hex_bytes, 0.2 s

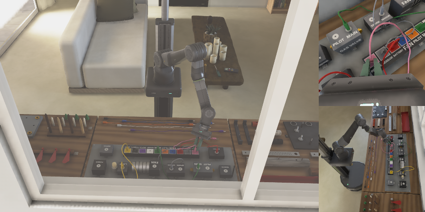R 224 1363 1298, -30 82 -49, -85 0 52, 11. Base. Camera 1422, 0 63 78, 100 0 0

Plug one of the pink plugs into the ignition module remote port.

7D07FF8678017E5802FFF800800800
